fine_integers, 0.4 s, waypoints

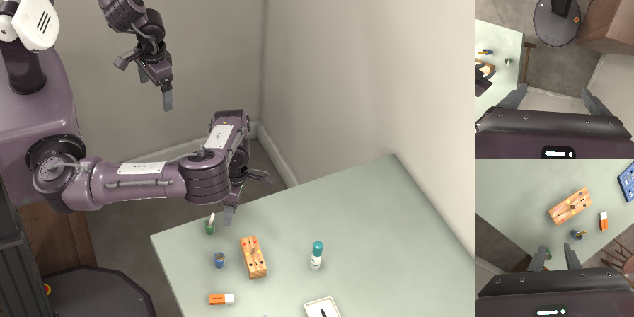R 452 -179 105, -12 -15 -98, -50 -84 19, 37. L 351 100 313, 0 -1 -100, -25 97 -1, 110. Camera 78 -1252 1652, 22 61 -76, 94 -33 1
45197,-17873,10480,28504,-7904,-1173,3677,35065,10035,31274,-3880,31168,-94,11000

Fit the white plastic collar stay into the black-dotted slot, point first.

42572,-12567,8924,25963,-11654,-1805,4277,34834,10893,31113,-4022,31139,-19,11000
